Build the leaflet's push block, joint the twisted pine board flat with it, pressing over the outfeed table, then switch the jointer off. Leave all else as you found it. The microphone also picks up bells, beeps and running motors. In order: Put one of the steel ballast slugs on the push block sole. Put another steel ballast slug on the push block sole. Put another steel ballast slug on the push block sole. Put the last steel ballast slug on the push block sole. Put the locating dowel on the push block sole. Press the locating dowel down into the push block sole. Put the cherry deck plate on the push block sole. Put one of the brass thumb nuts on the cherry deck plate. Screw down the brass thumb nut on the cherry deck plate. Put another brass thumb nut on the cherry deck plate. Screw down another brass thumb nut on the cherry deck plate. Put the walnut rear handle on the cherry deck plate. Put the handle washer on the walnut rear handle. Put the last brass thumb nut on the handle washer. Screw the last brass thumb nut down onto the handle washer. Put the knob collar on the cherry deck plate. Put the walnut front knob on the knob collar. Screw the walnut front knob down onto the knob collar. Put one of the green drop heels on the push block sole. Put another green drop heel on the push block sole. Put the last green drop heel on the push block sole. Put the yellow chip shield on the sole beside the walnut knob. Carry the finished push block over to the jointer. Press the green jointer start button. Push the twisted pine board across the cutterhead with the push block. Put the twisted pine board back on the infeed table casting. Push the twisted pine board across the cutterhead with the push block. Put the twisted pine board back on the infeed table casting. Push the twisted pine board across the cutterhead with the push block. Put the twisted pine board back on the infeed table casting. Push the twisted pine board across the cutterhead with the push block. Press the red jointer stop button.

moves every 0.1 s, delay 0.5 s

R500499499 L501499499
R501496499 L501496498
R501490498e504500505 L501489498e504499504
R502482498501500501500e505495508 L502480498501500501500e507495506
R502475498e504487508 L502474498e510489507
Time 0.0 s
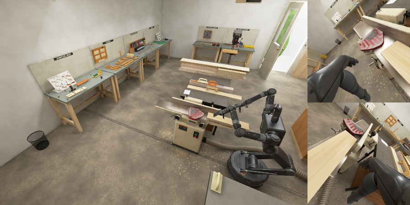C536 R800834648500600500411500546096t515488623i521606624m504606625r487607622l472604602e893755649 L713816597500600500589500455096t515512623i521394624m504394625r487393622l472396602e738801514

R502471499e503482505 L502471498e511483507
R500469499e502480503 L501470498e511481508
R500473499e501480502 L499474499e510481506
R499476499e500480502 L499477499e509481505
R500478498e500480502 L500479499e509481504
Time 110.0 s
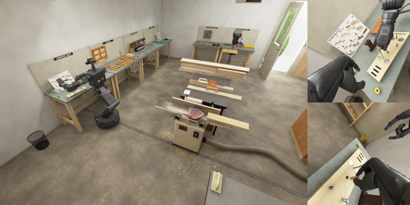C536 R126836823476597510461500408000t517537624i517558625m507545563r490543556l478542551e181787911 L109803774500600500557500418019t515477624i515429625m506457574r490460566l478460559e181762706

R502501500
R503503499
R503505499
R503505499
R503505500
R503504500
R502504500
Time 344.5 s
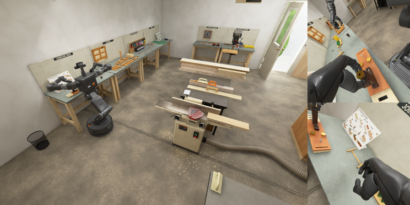C536 R182803917500600499400500497006t518532606i518562608m506543574r490540566l478539559e279761899 L119814812500600499455499411029t517475624i523432626m506431625r490457556l478459551e100766715

L499499501500452500500r500500502e493492536
L499499501500447500500
L499499500500443500500r500500502l501500501
L499499500500442500500t500496500i500502500m500503500l501501502e499490563
L499500499499441500500t500494500i500504500m500505500e507479566
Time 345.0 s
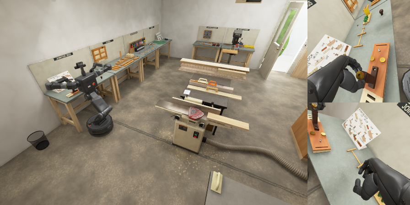C536 R182803917500600499400500497006t518532606i518562608m506543574r490540566l478539559e279761899 L120814812500600500526500404029t515476625i523431626m506431625r490459563l478460557e101758713

L499499499499450501500m500505500l500500501e510477554
L499499499499489501500t500499500i500504501m500505500
L499500498499531500500t501500500i500504501m500500499e498495471
L499500497500554499500i500505500
L500500498500559499500i500507499e499505439
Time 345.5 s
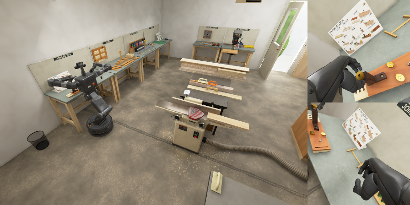C536 R182803917500600499400500498006t518532606i518562608m506543574r490540566l478539559e279761899 L120814812501600501592500462028t515475625i524431625m506432625r490459566l479461559e099755737

L500500499500557500500t500492498i499504498m500504499r500500499
L500499500500555500500t501484495i498508497m500508498r500500497l500500498
L500500499500549500500t501476492i497511496m500510496l501500497e506507460
L500499499501544499500i498512496m500510496r500500497
L499499499501541499500r500500497l501499497
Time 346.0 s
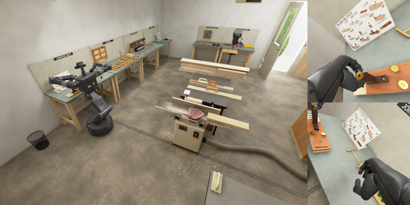C536 R182803917500600499400500497006t518532606i518562608m506543574r490540566l478539559e279761899 L120814812500600500592500461023t515474625i524437626m506435625r490459566l479461560e100749737

L499499500501541499500t501479493r500500497
L499499500501540499500r500500497l500500498
L499499500500540499500r500500497l500500498e496524506
L499499500500544500500e492540513
L499499500500549500500r500499497l500499498
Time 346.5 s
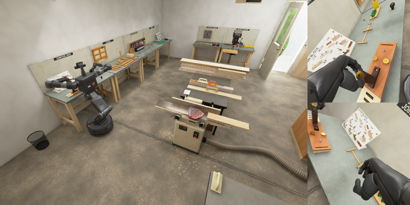C536 R182803917500600499400500497006t518532606i518562608m506543574r490540566l478539559e280760899 L120814812499600499527499404019t516471624i524437625m506437625r490459563l479461557e101753714

L499499499500554500500
L499499500500558500500t501481494i498510497m500509497l500500498
L499499500500560500500t500491498i499505499m500504499r500501500l501500500
L499499500500559500500t499500500i500499500m499500500r500501501l500500501
L500499499500528500500t499501500m500499500e499501526
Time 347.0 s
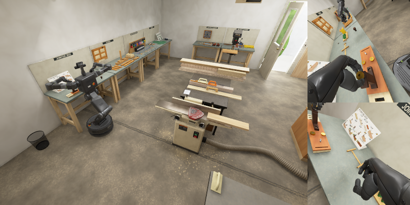C536 R182803917500600499400500497006t518532606i518562608m506543574r490540566l478539559e280760899 L120814812500600499458499409019t516471624i524438625m506437625r490460559l479460554e100762714

L500499499499483500500t499501500i500499500m500498500r500500501
L499499497499452500500t499501500i500498500m500497500e501495457
Re499497500 L499499497500442500500t500502500i500497500m500496500
L500499498500443500500m500498499
L500499500500447500500i499498499m500499500
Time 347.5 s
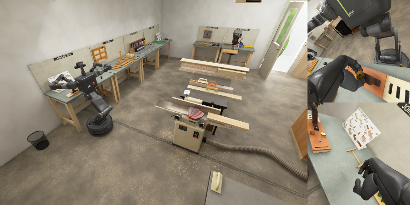C536 R182803917500600499400500497006t518532606i518562608m506543574r490540566l478539559e280760899 L120814812500600500401500484021t517472625i525437626m506436625r490460558l479459552e097771736

L501500500500451500500i499498499r500500502l501501502e507480473
L500499500501455500500t499500500m500499501r500500504l501502503
L500499499501459500500i500499500
L500498499500460500500l500501503e503478499
L500500498500459500500r500500502
